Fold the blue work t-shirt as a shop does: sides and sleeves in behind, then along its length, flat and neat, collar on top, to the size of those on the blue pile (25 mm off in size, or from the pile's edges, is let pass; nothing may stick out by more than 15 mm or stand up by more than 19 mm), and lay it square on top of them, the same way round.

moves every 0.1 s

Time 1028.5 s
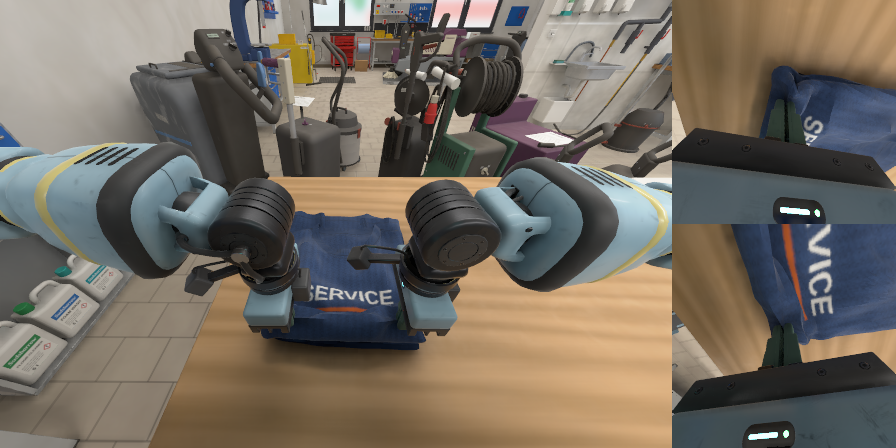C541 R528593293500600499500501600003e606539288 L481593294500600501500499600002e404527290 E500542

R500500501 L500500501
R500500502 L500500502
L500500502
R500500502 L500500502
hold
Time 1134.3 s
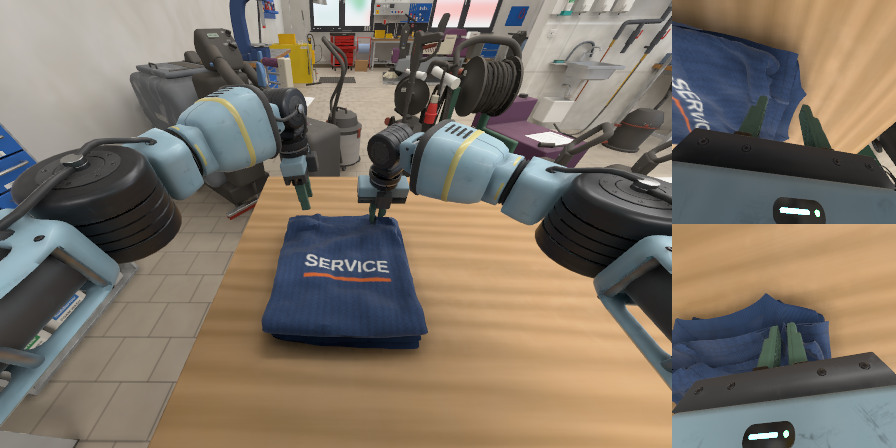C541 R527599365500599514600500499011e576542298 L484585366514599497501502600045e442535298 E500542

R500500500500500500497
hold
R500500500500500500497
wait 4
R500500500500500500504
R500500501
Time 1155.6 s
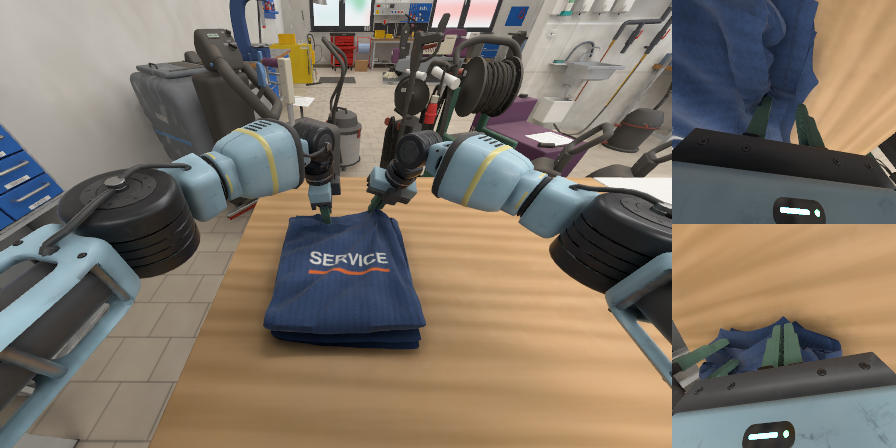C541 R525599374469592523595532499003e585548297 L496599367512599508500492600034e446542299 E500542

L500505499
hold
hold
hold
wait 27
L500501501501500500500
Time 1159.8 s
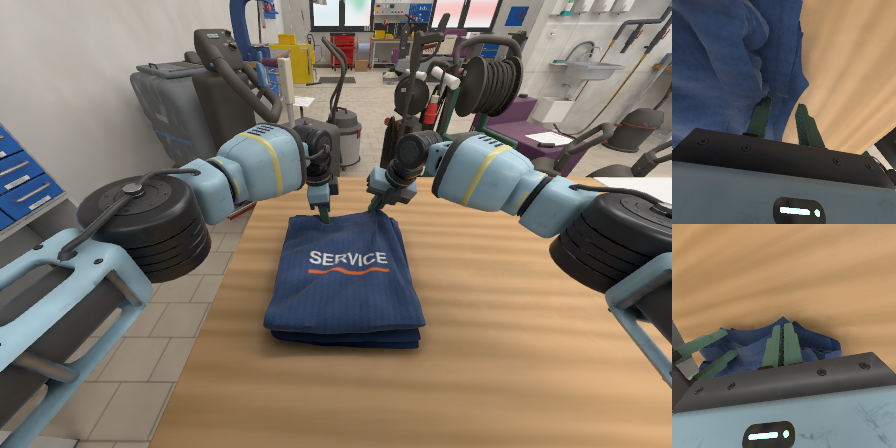C541 R525599374469592523595532499003e584548297 L495601371512599511499489599034e449543298 E500542

L499501505502500500500
L499501504
L498501504502500501500
L500501504
L500501503501500500500
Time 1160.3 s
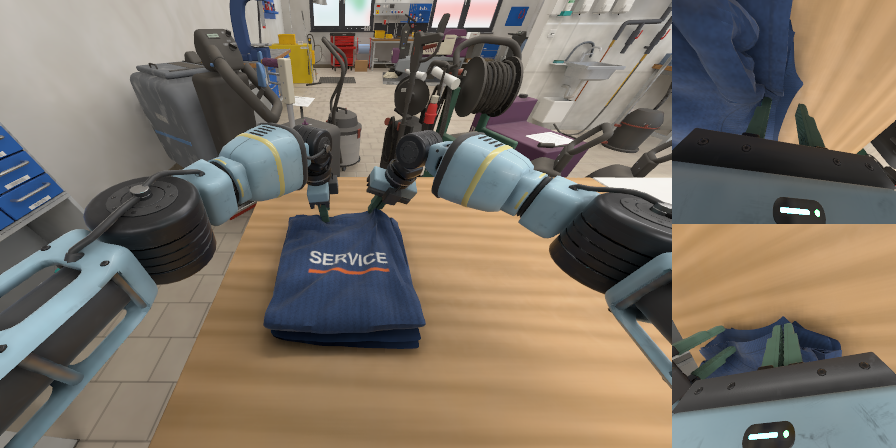C541 R525599374469592523595532499003e584548297 L495601373512598514500486599034e451544298 E500542

hold
L499501502
hold
hold
hold
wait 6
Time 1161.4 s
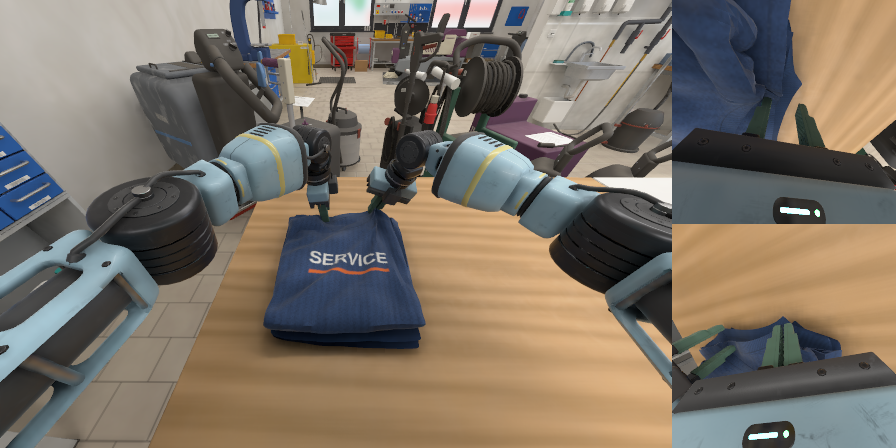C541 R525599374469592523595532499003e584548297 L495601374512598514499486599034e451544298 E500542

hold
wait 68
L499501501501500500500
L499501502502499500500
L499502504502499500500
L499502504502500500500
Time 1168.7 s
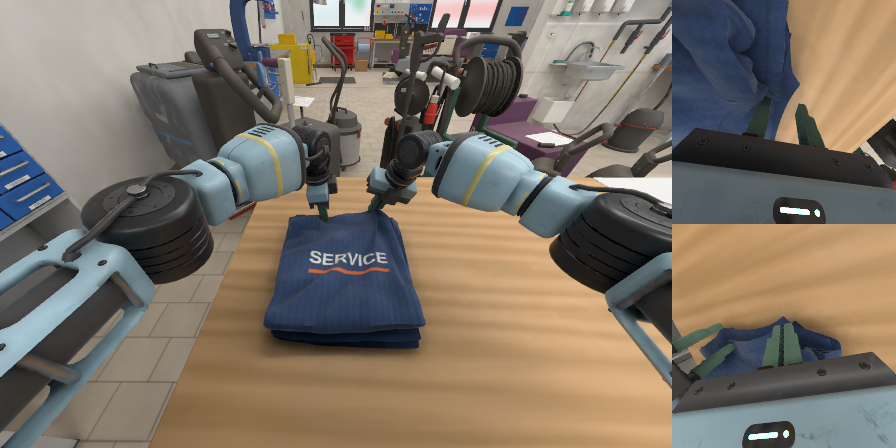C541 R525599374469592523595532499003e585548297 L494601374512598516499484599035e450544298 E500542

L499503504502500500500
L498502505503499500500
L498503505
L497503505502500500500
L498504504502500500500
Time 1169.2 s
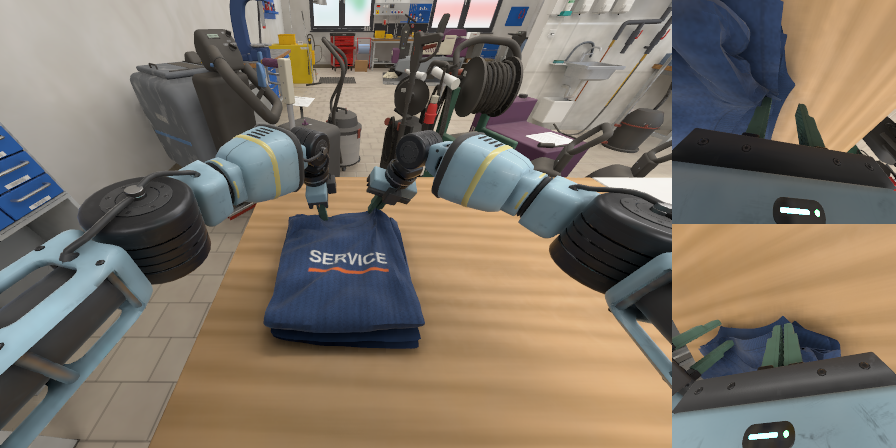C541 R525599374468592523595533499003e584548297 L493601376513597519498481598035e449544298 E500542

L498503504502500501500
L498503503502500501500
hold
hold
hold
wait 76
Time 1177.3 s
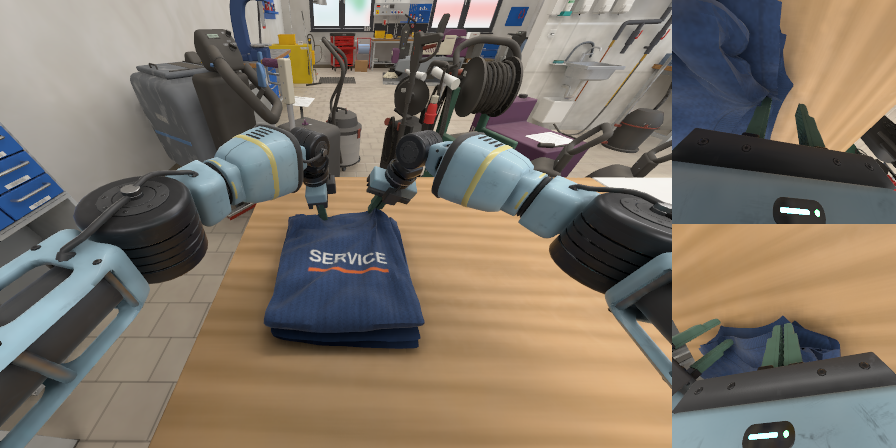C541 R525599374468592523595533499003e584548297 L493601377512597521498479598035e448544299 E500542

L499497502500500500515
L499491501
L500487500
L499486499
R500500500 L497486497
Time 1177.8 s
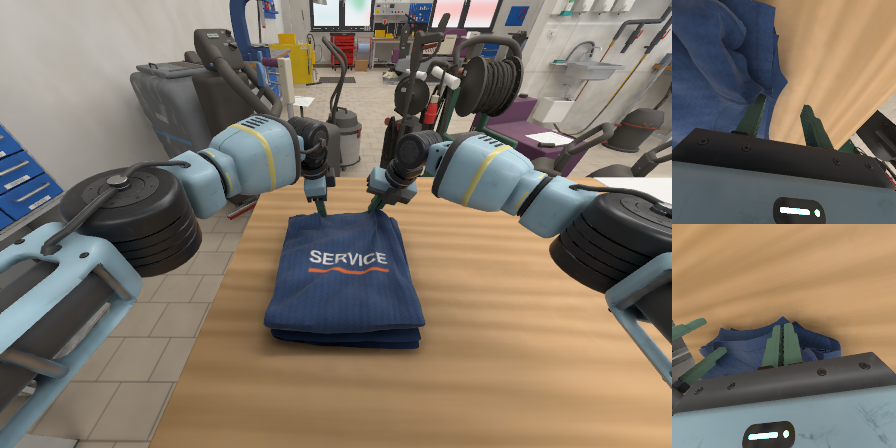C541 R525599374468592523595533499003e584548297 L493596376512597521498479598050e447541298 E500542

L494487495498501501500
L490488494497501502500
L488490493497500502500
L486491492497500501500
L485492492496500501500
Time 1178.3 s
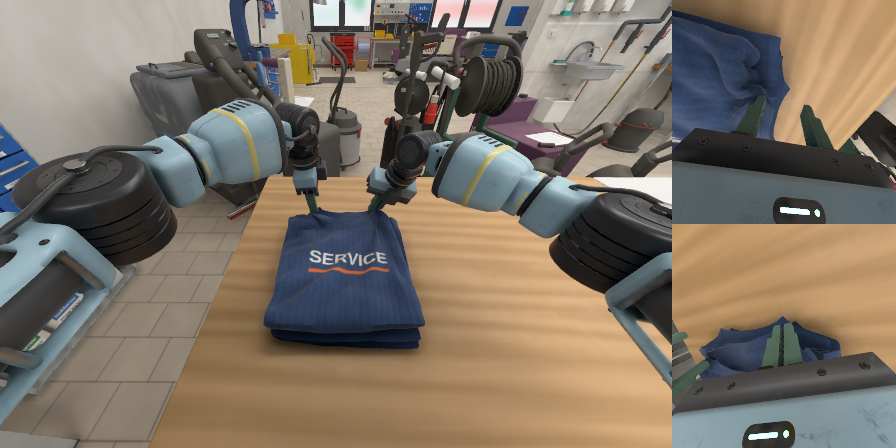C541 R525599374468592523595533499003e584548297 L487590373509598516499484599050e441537299 E500542

L486492492496500501500
L488493493496501502500
L488494494496501502500
L489495494496500501500
L490495494496500501500
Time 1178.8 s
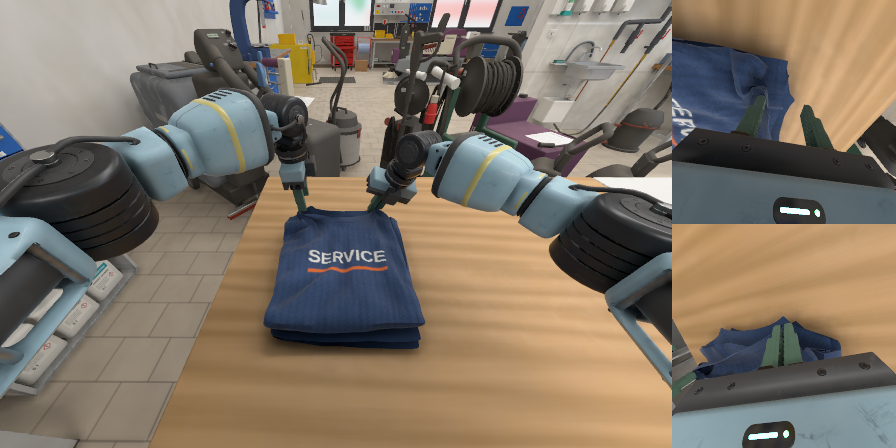C541 R525599374468592523594533499003e584548297 L480586369507599509500491600050e436534298 E500542

L490496495496500502500
L491497496497500502500
L492498497497500501500
hold
hold
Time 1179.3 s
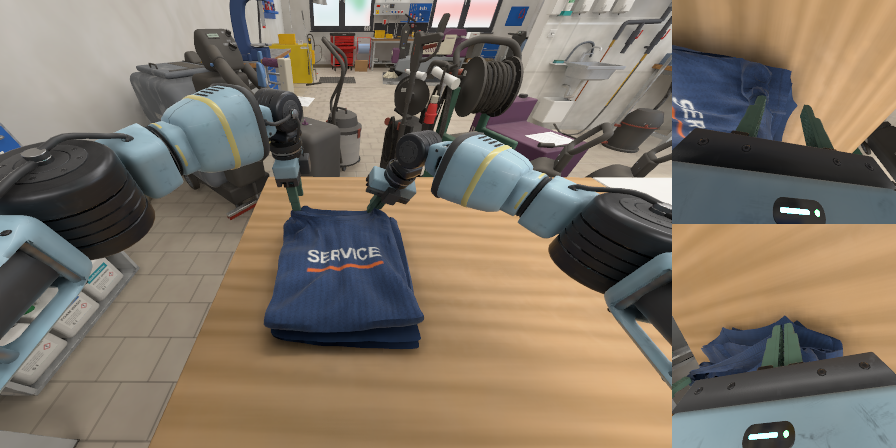C541 R524598374468592523594533499004e584548297 L477585367506600504500496600049e435534298 E500542

hold
hold
L498500500500501501500
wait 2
L499502502
L500503504501500501500
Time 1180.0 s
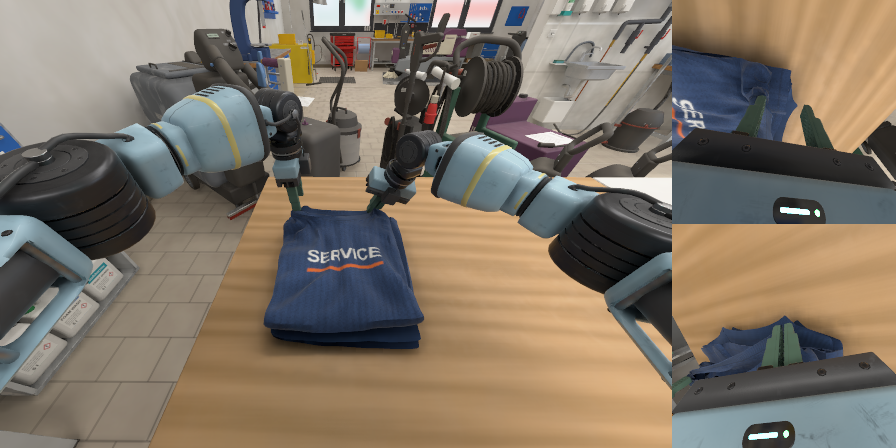C541 R524598374468592523594533499004e584548297 L478585368506600504500496600049e436534298 E500542

L501505506
L501505507502501501500
L502506507502501501500
L502506508503500500500
L504506508503500500500
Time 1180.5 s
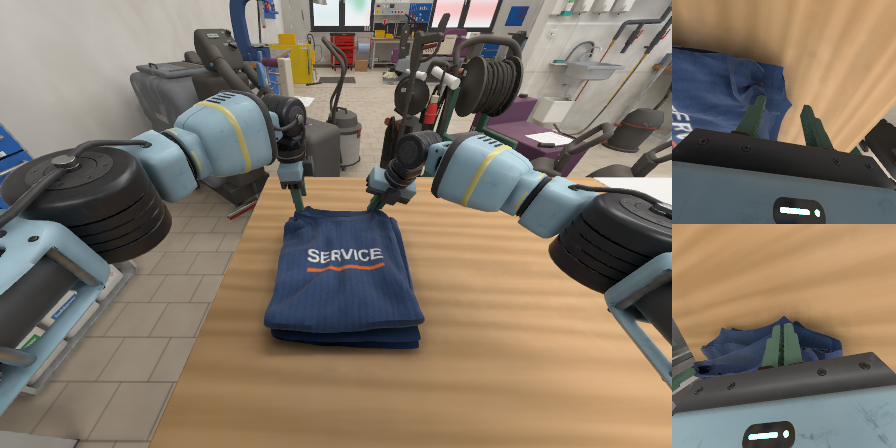C541 R524599374468592523594533499003e584548297 L479588371506600508500492600050e439536299 E500542

L504506508503500500500
L505507508503501500500
L504507508503501500500
L505507507503500500500
L504506507504499500500
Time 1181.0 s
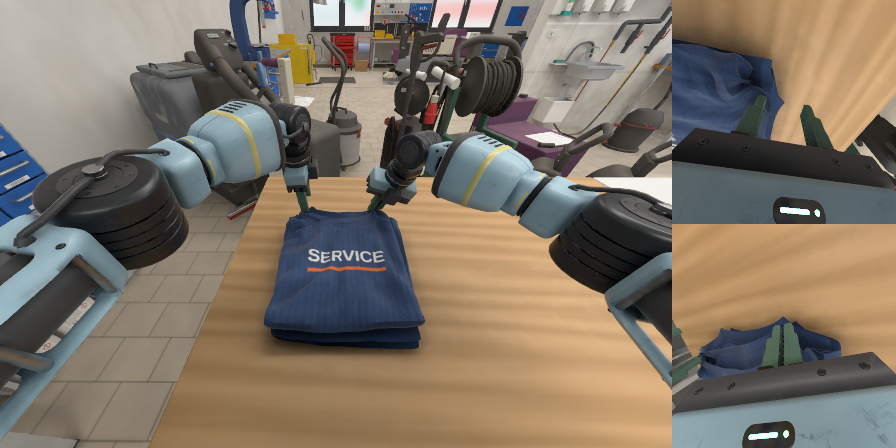C541 R525599374468592523595533499003e584548297 L482591375507599513500487599050e444538299 E500542

L504506507504500499500
L505506506504500499500
L505505506504500499500
L504505505503500499500
L504505504503500499500
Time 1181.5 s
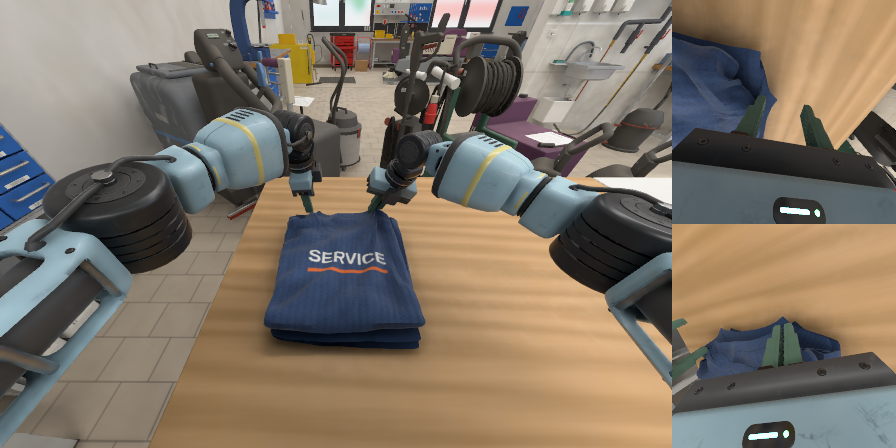C541 R525599374469592523595532499003e584548297 L484594378508598520500480598050e444540299 E500542

L504504504503500499500
L503503503502500499500
L502502502502500500500
L502501501
L500500501
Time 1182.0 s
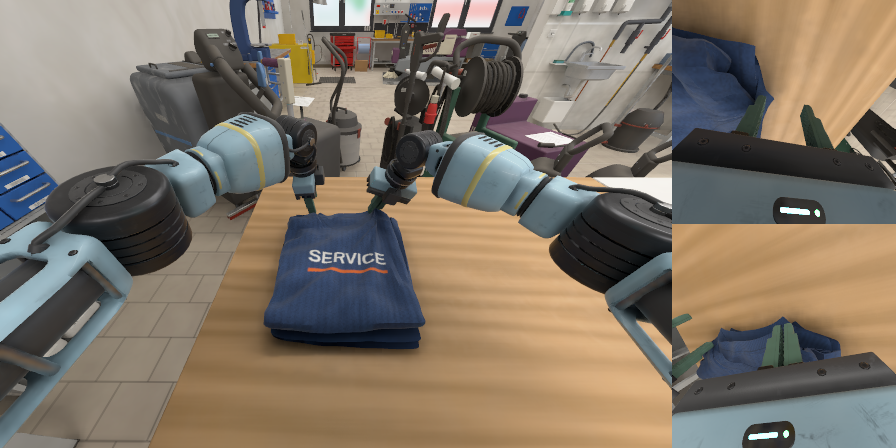C541 R525599374469592523595532499003e584548297 L485596380509597524499476597050e444541299 E500542

hold
hold
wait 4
R500500500500500499500 L500497501501499499500
R500500500500500498500 L500494503502499499500
R500500500500500497500 L500491503502499499500
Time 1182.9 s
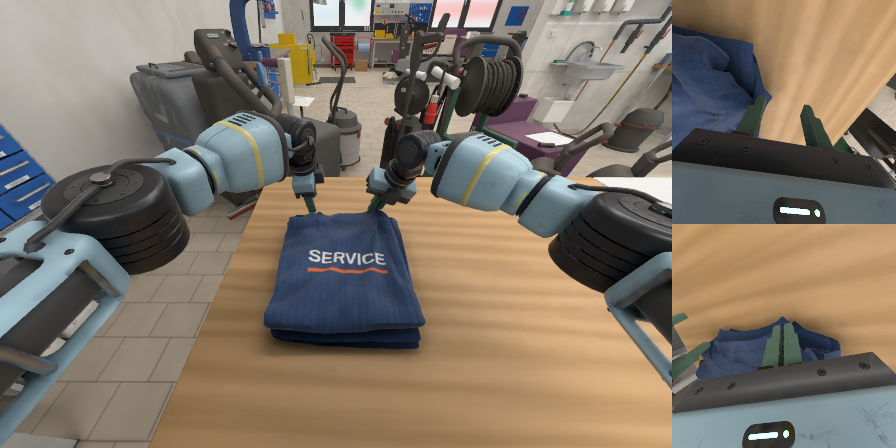C541 R525599374470593523595531499003e584548297 L485595380510596525498475597050e443540299 E500542

R500500500500500497500 L500489502502499499500
R500501500500500497500 L499487501
R500501500500500496500 L498486500500500500500
R500500500500500495500 L497485498499500501500
R500500501500500496500 L496486495498500501500
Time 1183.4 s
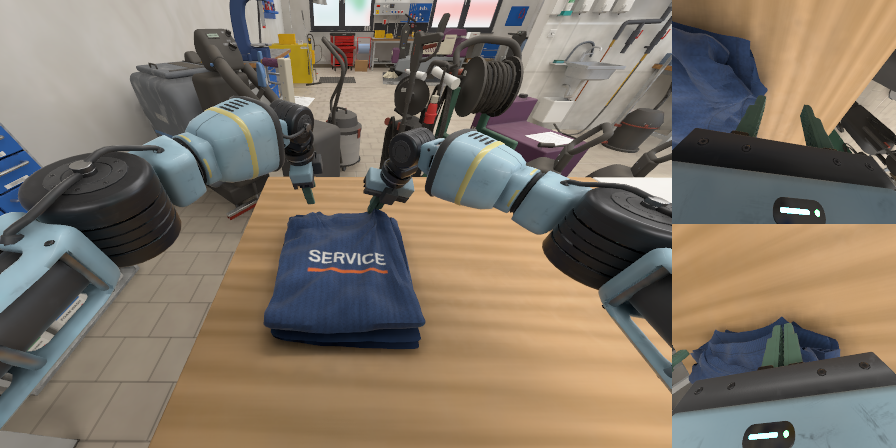C541 R525599374476594523597524499003e581546297 L484588381510596526497474596050e442536299 E500542

R500501500500500496500 L495490493496500501500
R500501500500500495500 L494494493495501501500
R500501500500500495500 L495497492495501501500
R499501500500500495500 L495498491495500501500
R500501500501500496500 L494499490495500501500
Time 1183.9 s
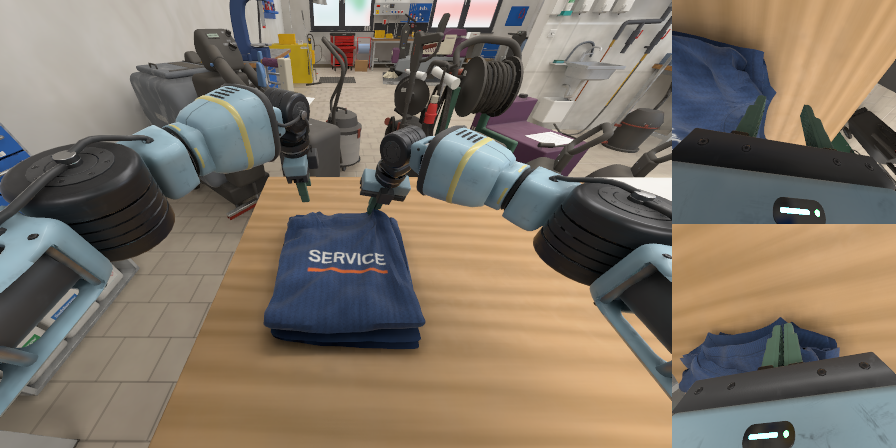C541 R525599374484596523599516499003e578545298 L482584376508598518499482598050e441534298 E500542

R500500501501500496500 L494499490495500501500
R500501501500500496500 L495499489495500501500
R500501500500500496500 L495499489495501501500
R500502500500500496500 L495500489496501501500
R500501500501500496500 L495500489496500501500e491495499
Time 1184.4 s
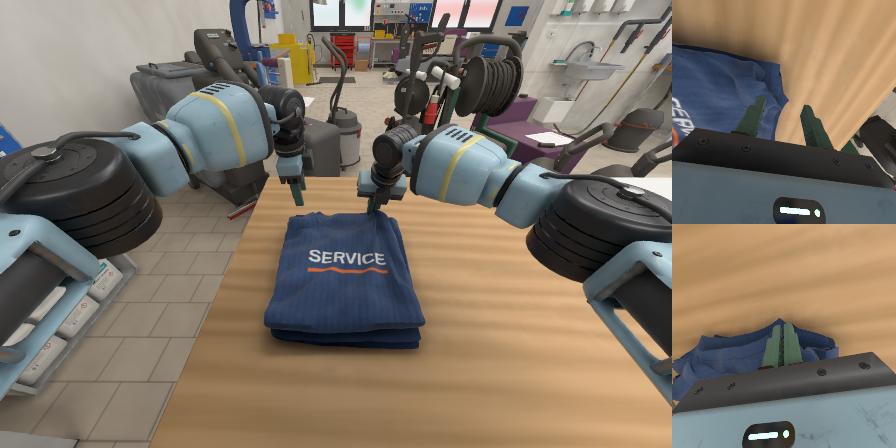C541 R525600374491597523600509500003e575544299 L479584371506599510500490600050e437533298 E500542

R500501500501500497500 L496500490496500500500
R500501500500500498500 L496499492497500500500
hold
hold
hold
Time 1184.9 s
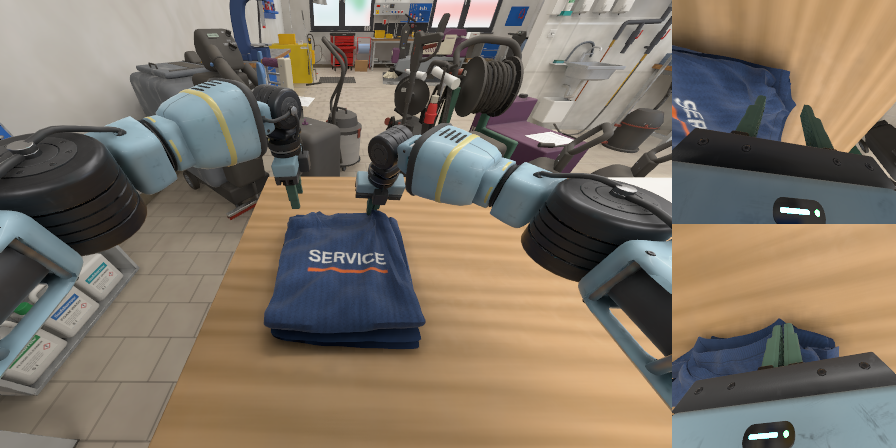C541 R525600374495597524600506500003e574544299 L477583367506600506500494600050e434532298 E500542

hold
hold
R503500500500500499537
R506500500
R507500500
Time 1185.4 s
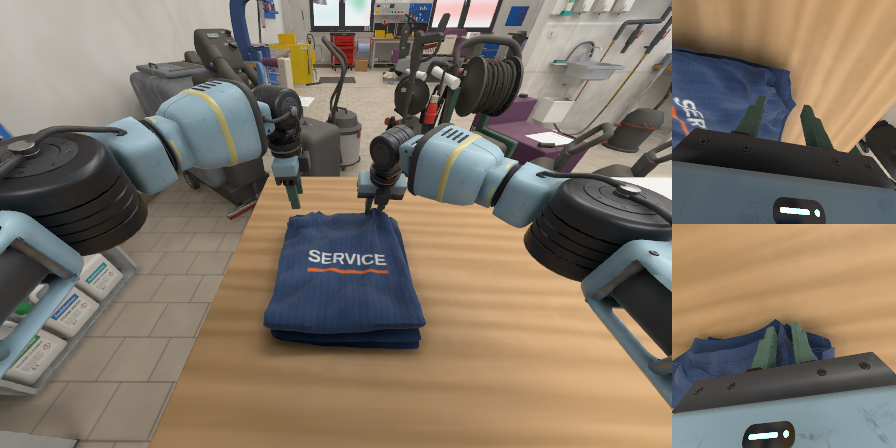C541 R526600374495597524600505499029e574544299 L477584367506600506500494600050e434532298 E500542

R505500501
hold
R500500502501501500500
R500500504502501500500
R500499506503500500500
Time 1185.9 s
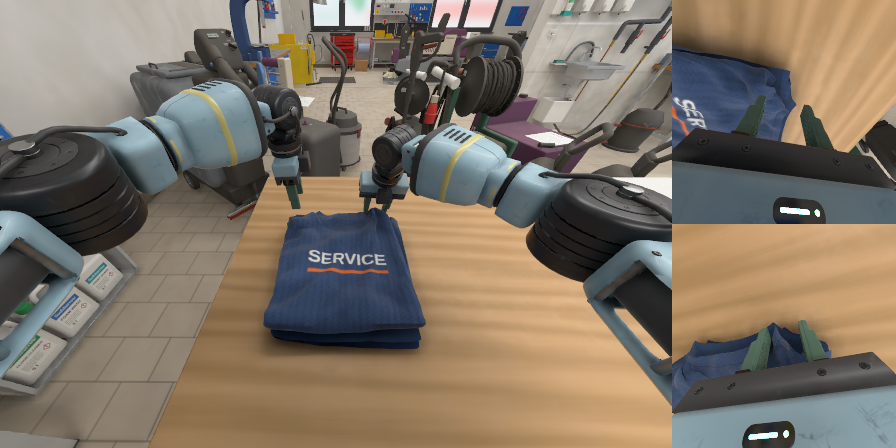C541 R527600376496596526600505499040e575544299 L477584367506600506500494600050e434532298 E500542

R500498507503500500500
R500496507504500500500e500495500
R500493505
R501489503502500499500
R501483501
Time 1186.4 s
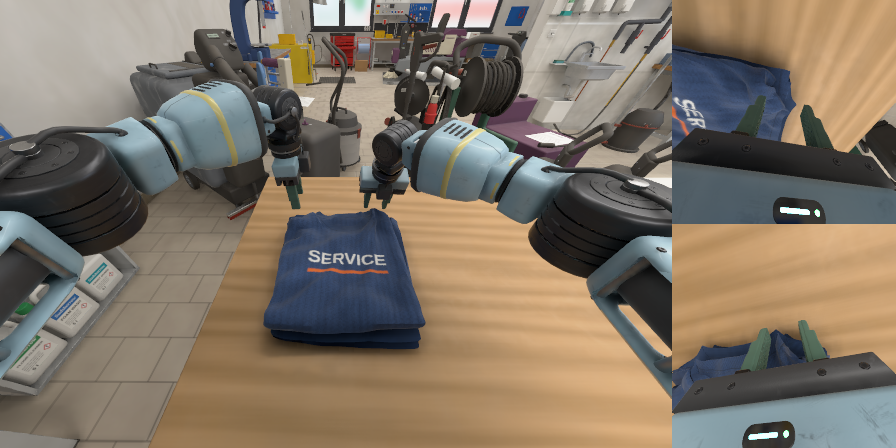C541 R527596378496595531600504499040e575542299 L477584367506600506500494600050e434532298 E500542

R501479500500500499500
R501481499499499498500
R501485498498497498500
R501488497497496498500
R502489497496495498500
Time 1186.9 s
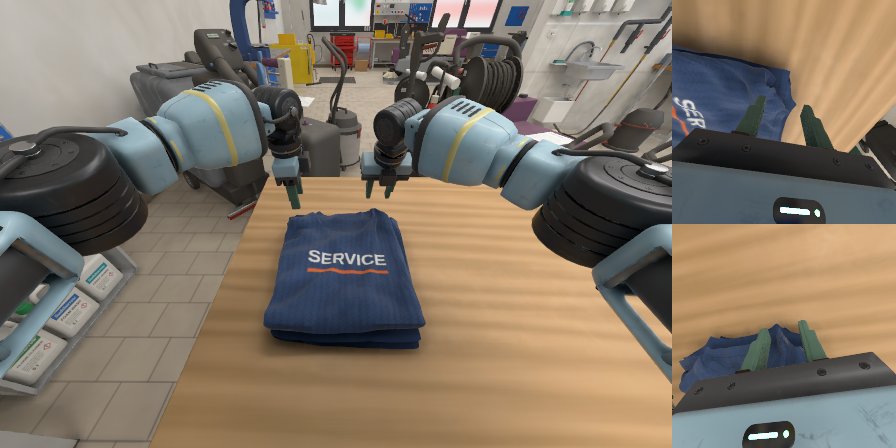C541 R528587377498596527600501504040e573538299 L477584367506600506500494600050e434532298 E500542

R502490496496495498500
R503492494496496498500
R503494494497496498500
R503495494497496498500
R503495494497496498500
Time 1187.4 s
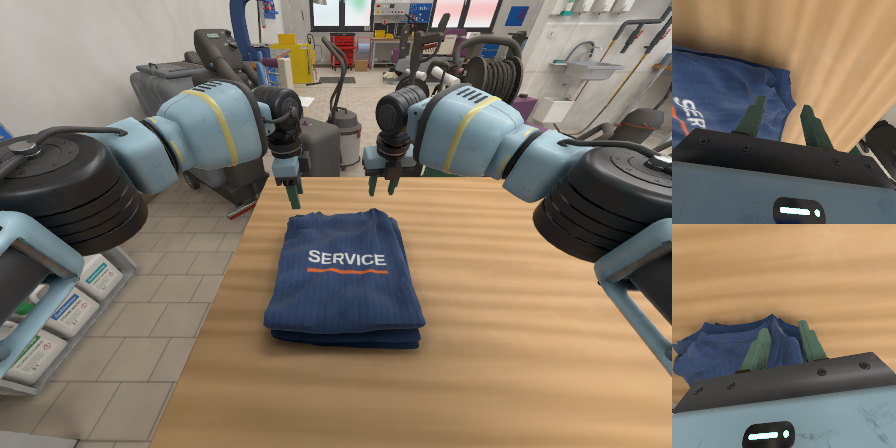C541 R530583374500598521599498512040e572535298 L477584367506600506500494600050e434532298 E500542

R503496494497497499500
R503498494497497499500
R502500495498497499500
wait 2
R500500500
hold
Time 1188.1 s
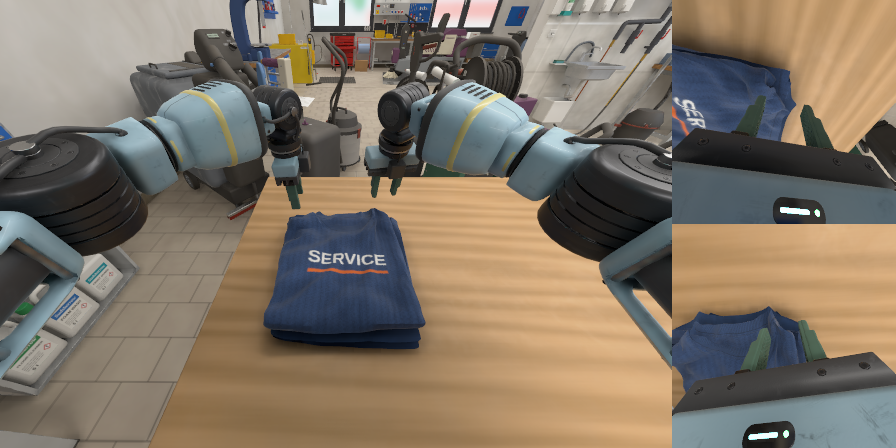C541 R531583372500598517599497516040e574535298 L477584367506600506500494600050e434532298 E500542

R500500500500500500494 L500500500500500500494
R500498499500497499500 L500499499
R500497498499493499494 L501497499499500501494
R501496497499491499500 L502496499
R501496497499490499494 L503496499500500501494
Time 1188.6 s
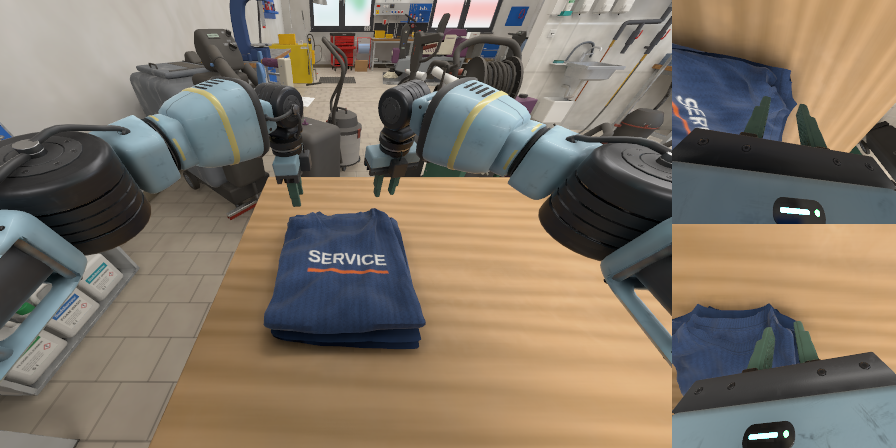C541 R531582371500599517597496525028e574534298 L478583367505600505500495600038e436532298 E500542

R501495496498489498500e500493499 L502496499
R500495496498488498494 L502495499499500500494
R500494495498487498500 L502495498498501501500
R501495495498486499494 L503495498499501501494
R501494495498486499500 L503495497499500501500
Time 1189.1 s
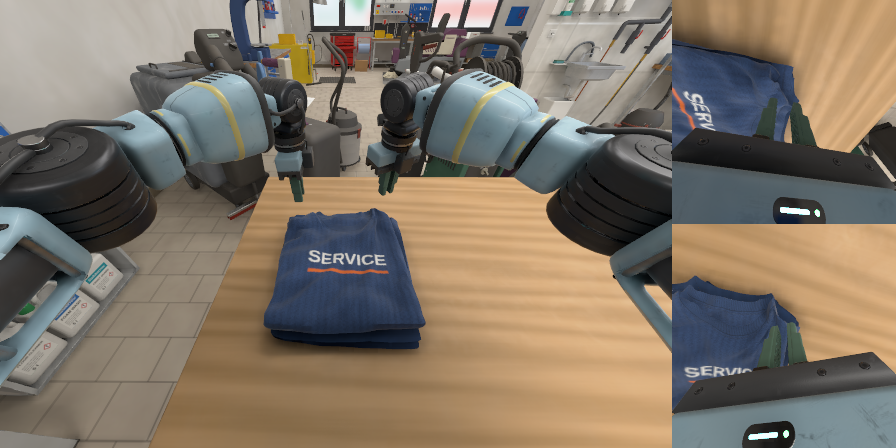C541 R531579369499599513588494547010e575532298 L479580366504600503501497600020e438530298 E500542

R501494494498485498497 L502494496499500501494
R501494493498485498500 L503494496
R501495493498484498497 L504494496499500501495
R501495493498484498500 L504495495
R501495493498484498500 L504495495499500501497
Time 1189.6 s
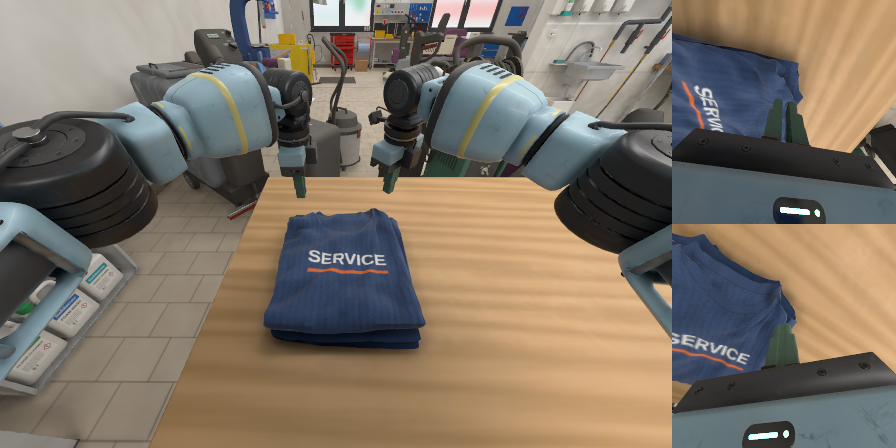C541 R532576365500600509571494571000e576531297 L481577364502600502501498600007e439529298 E500542

R501496493498484498500 L503495495499500501500
R501496492498484498500 L504495494499500501500
R501496492498484499500 L504495494499500501500
R501496492498484499500e505495498 L503494495e500498500
R501496492498485499500 L503495494e498496500
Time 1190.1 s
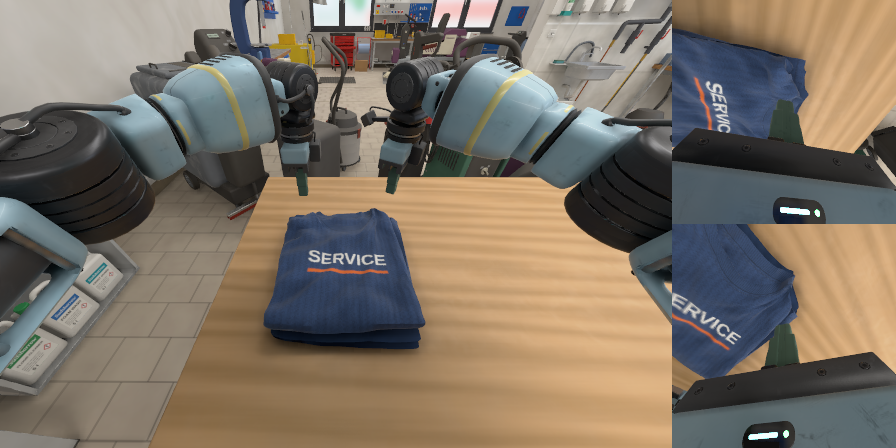C541 R532574361500600505546495589000e578530297 L483574361500600500500500600000e439527297 E500542

R500496492498485499500 L503496494
R500497492498486500500 L504496493
R500496492499486500500 L504494493
R500498492499487499500 L503497493
R500498492498488499500e504497498 L503497493
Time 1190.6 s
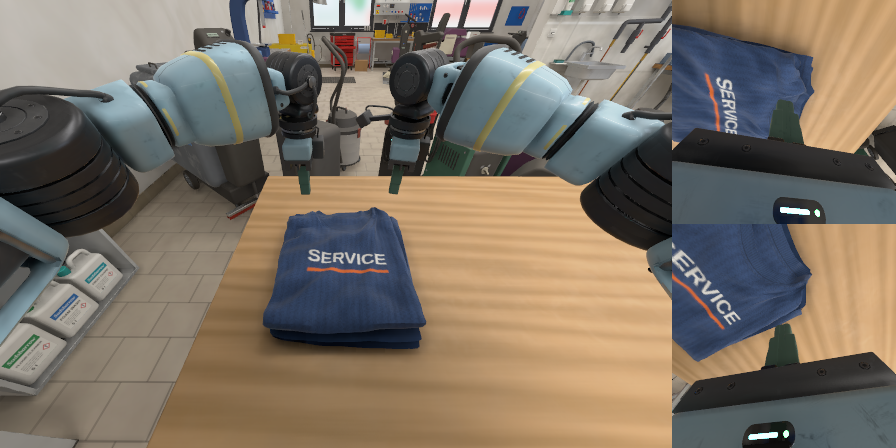C541 R532571357500600503520497598000e581528296 L484571357500600500500500600000e437524296 E500542

R500498493498489500500e504496498 L504497493
R500499494499490500500 L503497493
R500500494499491499500 L503499493
R500497495499492500500 L502496495
R500499497499495500500
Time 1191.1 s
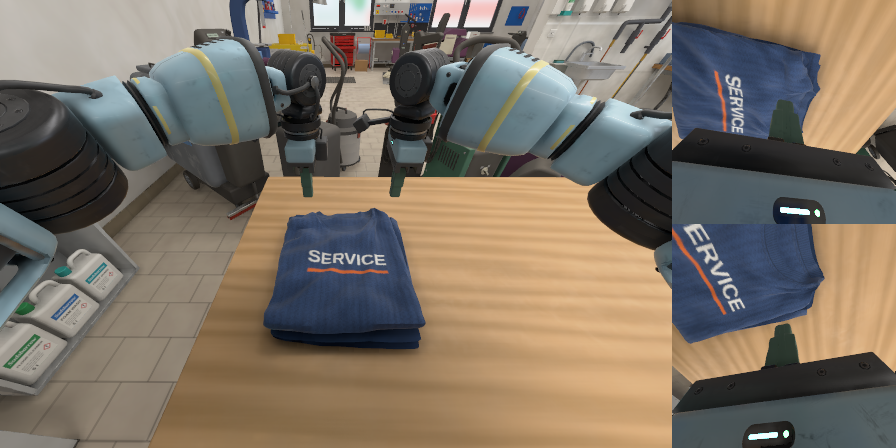C541 R532570353500600500502500600000e583528296 L486571354500600500500500600000e435523296 E500542

hold
hold
R500500493 L501500493
R500500486 L501500486
R500500481 L500499481
